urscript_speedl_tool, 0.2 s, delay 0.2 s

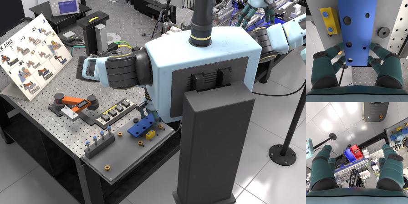R 398 684 1222, 0 100 0, -95 0 -30, 112, tips 19 -66 131, 19 66 131, -19 66 131, -19 -66 131. L -11 1142 1165, 0 100 0, -72 0 69, 51, tips 19 33 130, 19 -34 131, -19 -34 131, -19 33 131. Base. Camera 1180, 0 67 75, 100 0 0

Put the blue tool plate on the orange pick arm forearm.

speedl(in_tool([0.000, 0.000, 0.000, 0.00, 0.00, 0.00]), a=5) # right
rq_move(0) # right
set_thumb([0.000, 0.000, 0.000]) # right
set_index([0.000, 0.000, 0.000]) # right
set_middle([0.000, 0.000, 0.000]) # right
set_ring([0.000, 0.000, 0.000]) # right
speedl(in_tool([0.183, 0.122, -0.100, -0.01, 0.03, 1.21]), a=5) # left
rq_move(173) # left
set_thumb([0.000, 0.000, 0.000]) # left
set_index([0.000, 0.000, 0.000]) # left
set_middle([0.000, 0.000, 0.000]) # left
set_ring([0.000, 0.000, 0.000]) # left
set_base([0.000, 0.000, 0.00])
